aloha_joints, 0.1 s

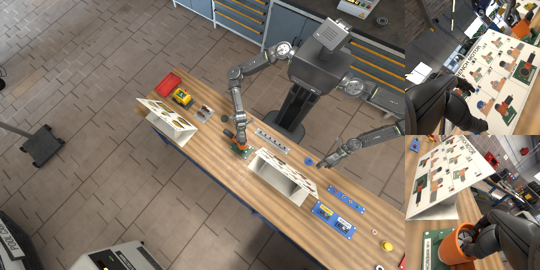R joints 55 41 -70 92 61 -49 6, 561 -118 157, 0 1 -100, 73 68 1, 9, tips 13 24 105, 13 56 105, 5 36 60, -9 34 53, -19 33 48. L joints 44 99 -80 130 -5 -18 78, 413 346 218, 34 0 -94, -87 37 -31, 58, tips 12 -4 105, 20 -74 106, 5 -75 106, -8 -34 56, -18 -33 50. Torso joints 917. Base. Camera 996 97 1548, -20 -31 -93, -64 76 -12
[0.764, 1.731, -1.397, 2.270, -0.089, -0.318, 1.362, 0.72, 0.012, -0.004, 0.105, 0.020, -0.074, 0.106, 0.005, -0.075, 0.106, -0.008, -0.034, 0.056, -0.018, -0.033, 0.050, 0.965, 0.721, -1.230, 1.610, 1.070, -0.853, 0.105, 0.11, 0.013, 0.024, 0.105, 0.013, 0.056, 0.105, 0.005, 0.036, 0.060, -0.009, 0.034, 0.053, -0.019, 0.033, 0.048, 0.917, 0.000, 0.000, 0.000]

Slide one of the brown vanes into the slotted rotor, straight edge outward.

[0.765, 1.732, -1.397, 2.271, -0.089, -0.318, 1.363, 0.72, 0.012, -0.004, 0.105, 0.020, -0.074, 0.106, 0.005, -0.075, 0.106, -0.008, -0.034, 0.055, -0.018, -0.033, 0.050, 0.988, 0.745, -1.210, 1.668, 1.070, -0.897, 0.153, 0.09, 0.013, 0.025, 0.105, 0.013, 0.054, 0.105, 0.005, 0.037, 0.062, -0.009, 0.034, 0.054, -0.018, 0.033, 0.049, 0.917, 0.000, 0.000, 0.000]
